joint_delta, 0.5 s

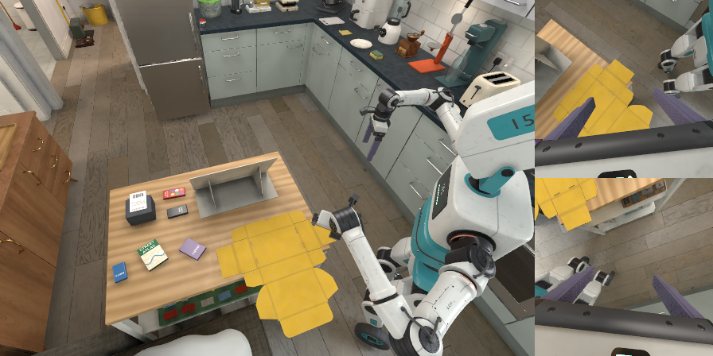R joints 110 55 -92 105 -72 97 32, 429 -242 1072, 0 9 -100, 34 -94 -8, 128. L joints 107 70 -90 109 -64 83 -44, 425 243 1071, 8 -42 -91, -99 -10 -4, 128. Torso joints 376. Base. Camera 423 784 1913, 29 -58 -76, -88 -48 2

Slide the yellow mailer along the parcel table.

R500498500498500500500500 L500501500500500500499500 B500500491
